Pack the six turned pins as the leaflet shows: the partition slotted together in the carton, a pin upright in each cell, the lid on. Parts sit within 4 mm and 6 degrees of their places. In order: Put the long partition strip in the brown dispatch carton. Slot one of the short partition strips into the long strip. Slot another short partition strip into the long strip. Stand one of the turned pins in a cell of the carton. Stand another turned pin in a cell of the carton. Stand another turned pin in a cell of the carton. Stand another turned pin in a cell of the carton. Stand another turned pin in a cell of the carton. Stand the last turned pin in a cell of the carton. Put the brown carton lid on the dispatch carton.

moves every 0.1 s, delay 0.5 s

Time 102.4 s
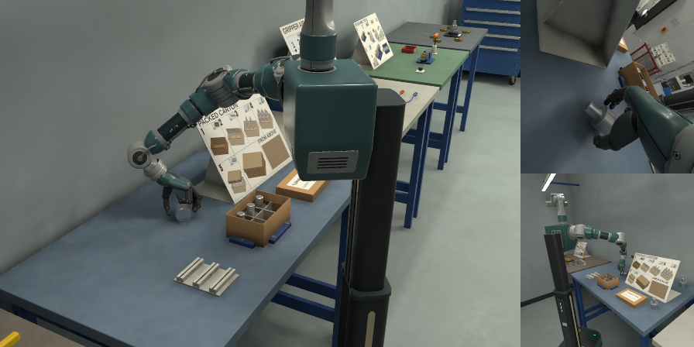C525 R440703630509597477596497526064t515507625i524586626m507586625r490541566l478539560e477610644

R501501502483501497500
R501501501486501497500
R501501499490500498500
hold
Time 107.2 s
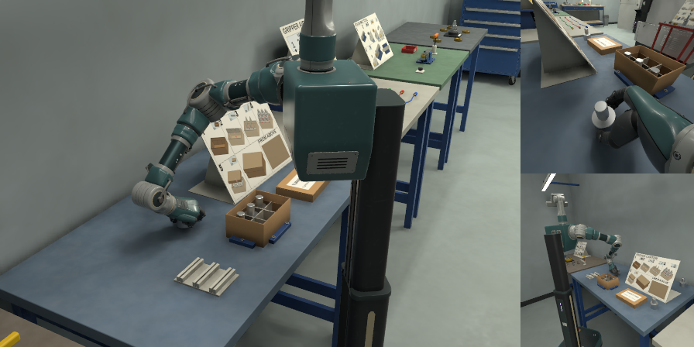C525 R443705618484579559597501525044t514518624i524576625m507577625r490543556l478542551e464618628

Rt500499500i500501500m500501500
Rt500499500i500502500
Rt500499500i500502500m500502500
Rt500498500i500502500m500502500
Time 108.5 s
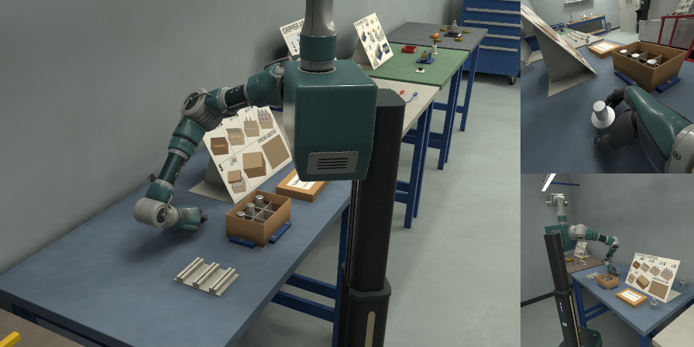C525 R443706618482570569597501525062t514508625i524585626m506585625r490541561l478540554e462620624

Rr500500502
R501493499r500501501
R501484499r500501501
R501477499499498500500t500505500i500495500m500494500e497482508
R502477499498494499500t500511500i500490500m500489500e499481510
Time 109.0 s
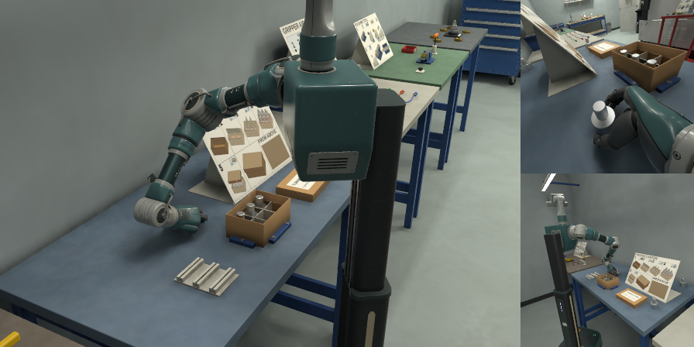C525 R443706618482570569597501525062t515508625i524585626m506585625r490539565l478539559e462620624

R502482500497489498500t500511500i500489500m500488500
R503488500495485497500t500509500i500495500m500495500
R503491501494483497500t500503500i500496500m500497500
R503492501494482497500t500499500l501500500
R502492501495482497500t500504499i500495499m500496499r500500499
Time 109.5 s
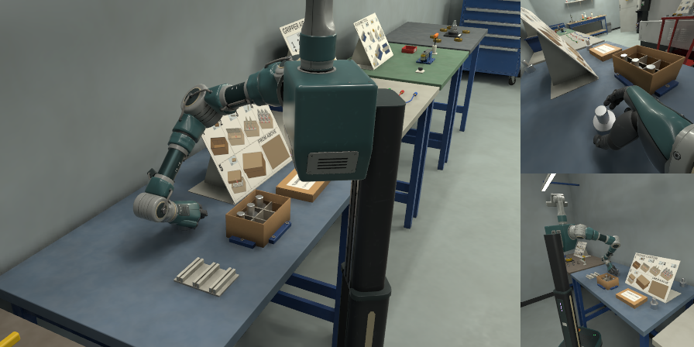C525 R443700617480571568596501527057t515510625i524582626m506582625r490540566l478539559e461614627

R503492501495482496500t500502500i500499500m500499500r499500500
R502491501495482495500
R502492501495482495500r500500501
R502492501496482495500
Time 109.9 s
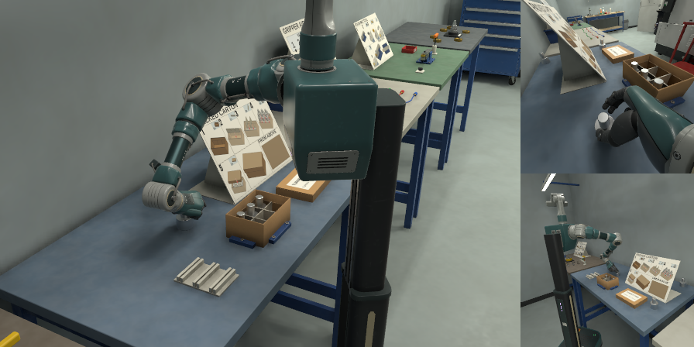C525 R443695618469576557589501546039t515520625i524574626m506574625r490540566l478539559e464609633

R502492501496482495500
R502492501496482495500
R501492500497482495500
R501492500497482494500e509485511
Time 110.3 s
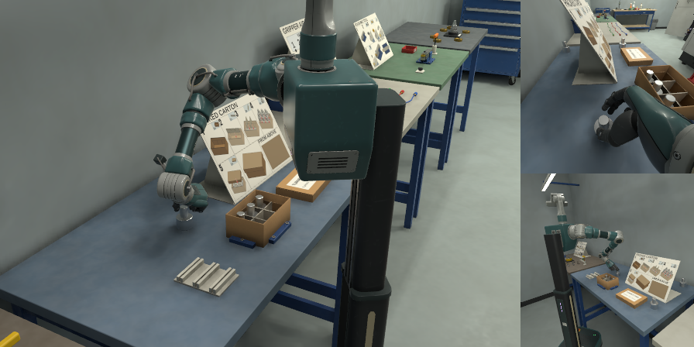C525 R443692618461582542574500568035t515522625i524572626m506572625r490540566l479539559e467604638

R501492500497482494500
R501492501498482494500
R501493501498483494500e521494517
R501494500499485495500e521498516
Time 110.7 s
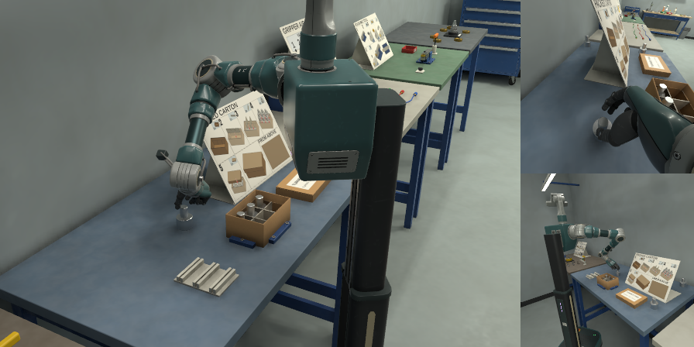C525 R443689618458587527554500584036t515522625i524572626m506572625r490540566l479539559e471600643

R502495500499488496500e516497511
R501497499500491497500
hold
hold
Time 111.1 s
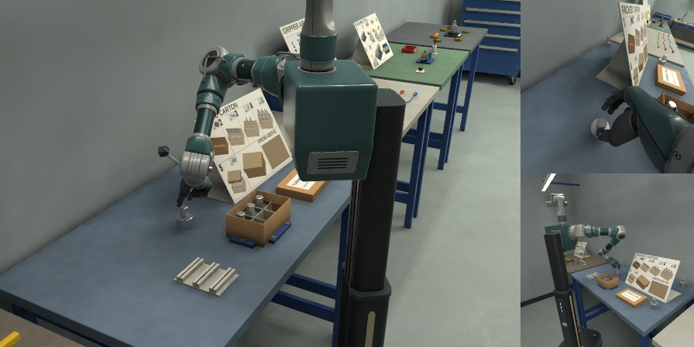C525 R443686618460591514531499595036t515522625i524572626m506572625r490540566l479539559e477595648

hold
hold
R501499499
B500499500
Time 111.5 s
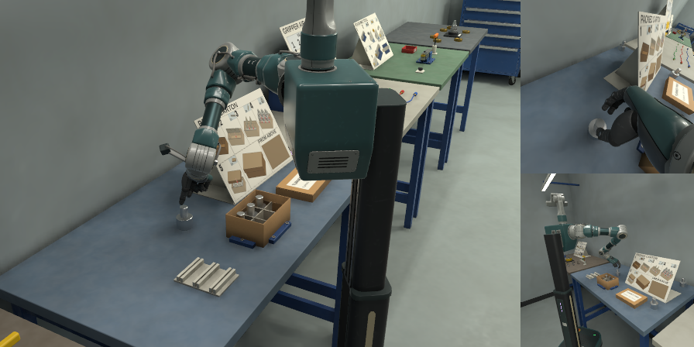C525 R443685618464593507516499599036t515522625i524572626m506572625r490540566l479539559e481594650

R500499498 B499499500
R500500497 B499498500
R500500496 B499497500
R500499495 B499496500
R499499495 B498496500
R499499494 B497495499
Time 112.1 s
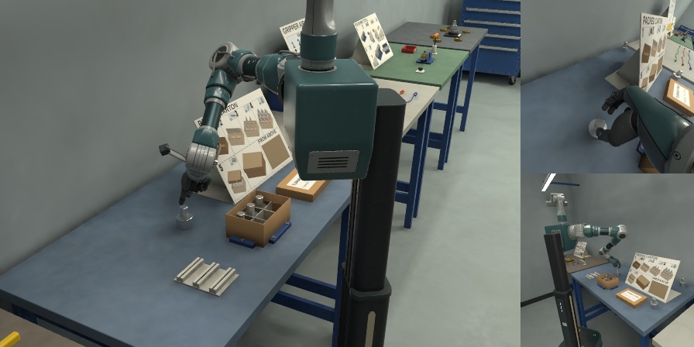C525 R443685618464593507516499599036t515522625i524572626m506572625r490540566l479539559e480594650

R499499492 B497495499
R498499492 B497494499
R498500492 B497493500
R497500491 B497492499
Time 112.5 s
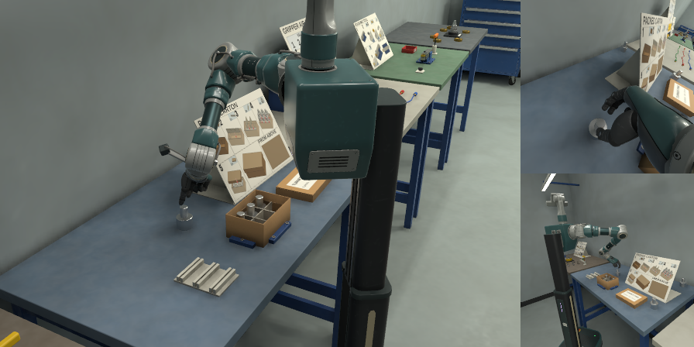C525 R443685618464593507516499599036t515522625i524572626m506572625r490540566l479539559e480594651

R498500491 B496492499
R497499490 B496492499
R497499488 B496491499
R497499487 B496490499
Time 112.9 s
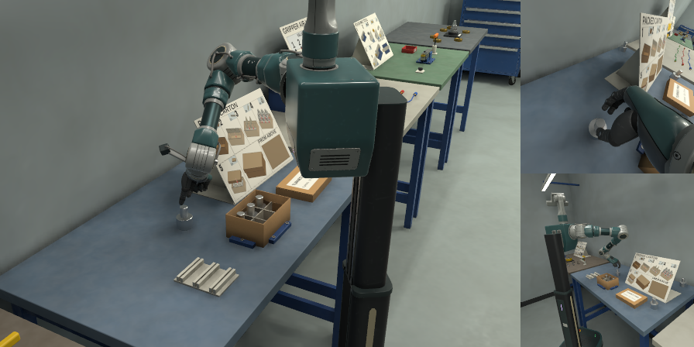C525 R443685618464593507516499599036t515522625i524572626m506572625r490540566l479539559e478595652

R496500488500499500500 B495490499
R496500488 B494489499
R496499487 B494489499
R496499485 B495488499
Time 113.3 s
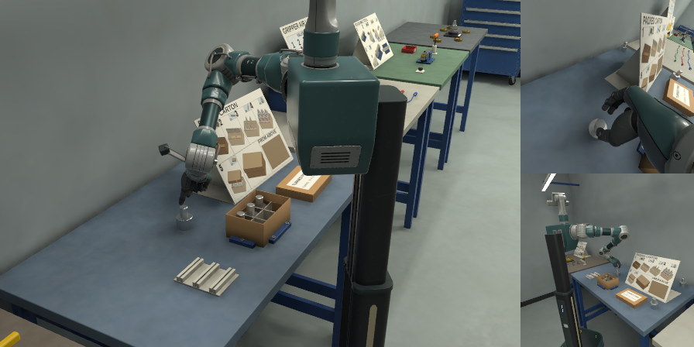C525 R443685618464593507516499599036t515522625i524572626m506572625r490540566l479539559e477596653

R495499485 B495488499
R494500485 B494487499
R495500485 B493486498
R496499484 B493486498
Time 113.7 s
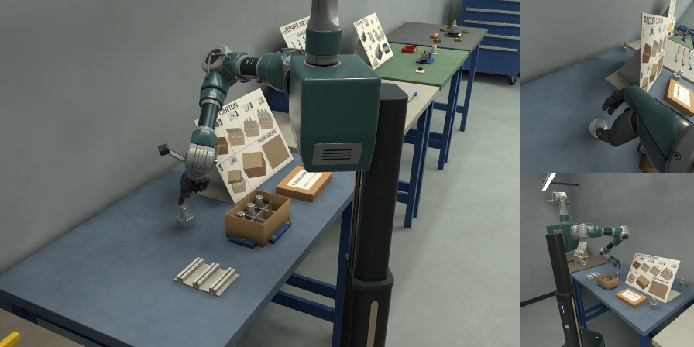C525 R443685618464593506516499599036t515522625i524572626m506572625r490540566l479539559e475597654

R496499484 B493486498
R494500483500499500500 B493486499
R493500482 B493485499
R494499482 B493484499
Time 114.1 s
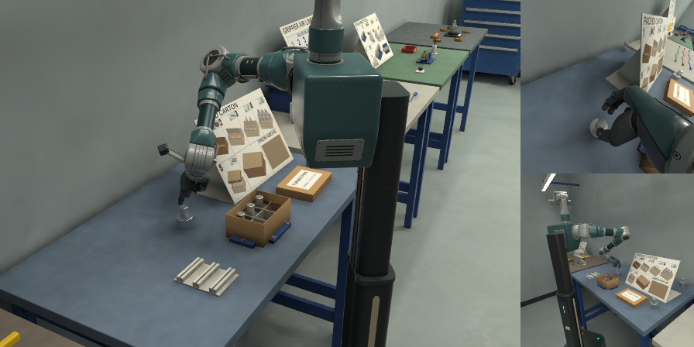C525 R443685618464593507516499599036t515522625i524572626m506572625r490540566l479539559e473599655

R494499482e488500485 B493484498
R494499482 B493484498
R494499481500499501500 B493484498
R494500481 B492484499
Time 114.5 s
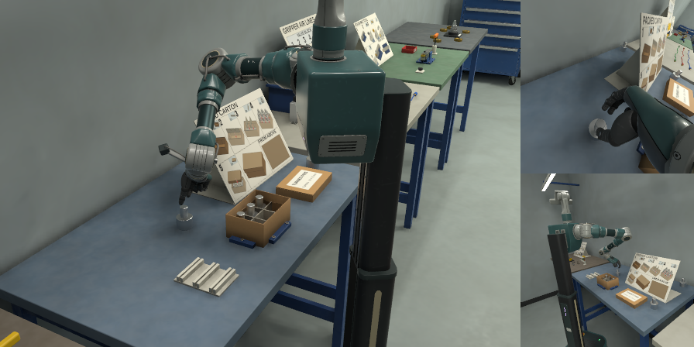C525 R443685618464593506516499599036t515522625i524572626m506572625r490540566l479539559e472600657

R494500481 B492484498
R493499481 B492484498
R493499480 B492483498
R493500480 B492483499
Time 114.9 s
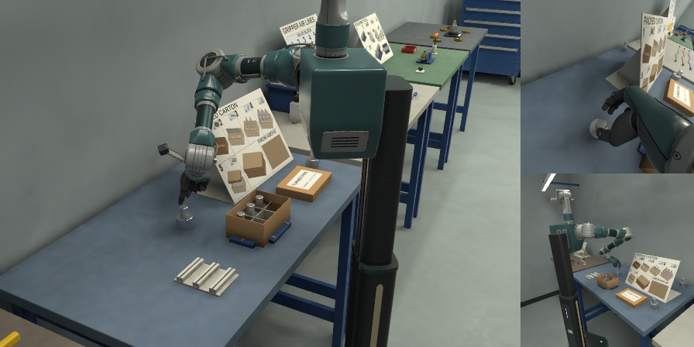C525 R443685618464593506516499599036t515522625i524572626m506572625r490540566l479539559e470601658

R494500480500499500500 B492483498
R494500481 B492483498
R493499480 B492483498
R493499480 B492483499
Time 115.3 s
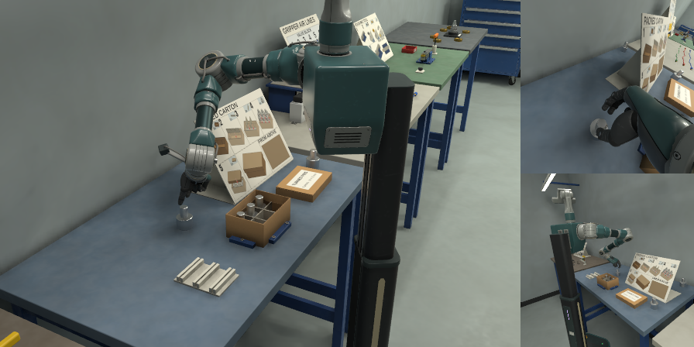C525 R443685618464593506516500599036t515522625i524572626m506572625r490540566l479539559e469603658

R493499480 B492483498
R494500480 B492482498
R494500481 B492483498
R494500481500499500500 B492483499
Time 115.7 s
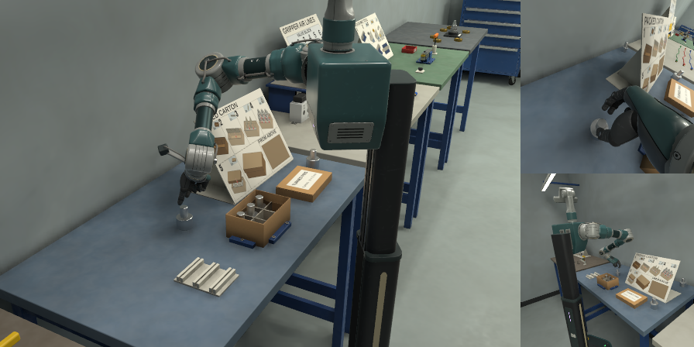C525 R443685618464593506516499599036t515522625i524572626m506572625r490540566l479539559e469604659

R493499481 B492484498
R493499480 B492483498
R493499481 B492484498
R494500481 B493484499
